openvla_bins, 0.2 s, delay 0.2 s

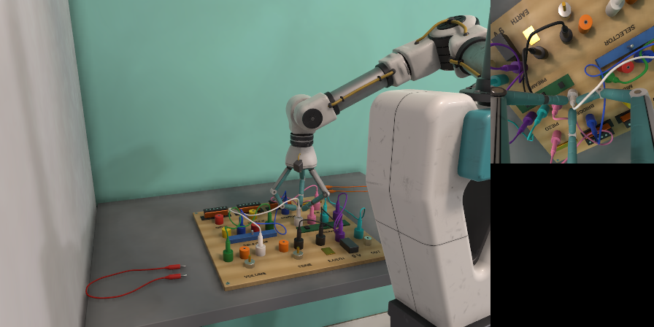R 147 144 1078, 1 95 31, -73 -20 65, 17, tips 0 -15 168, 13 7 168, -13 8 168. Base. Camera 516, -1 -95 -31

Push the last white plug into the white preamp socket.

128 125 128 128 128 128 9 128 133 128 124 126 128 132 126 128 128 128 128
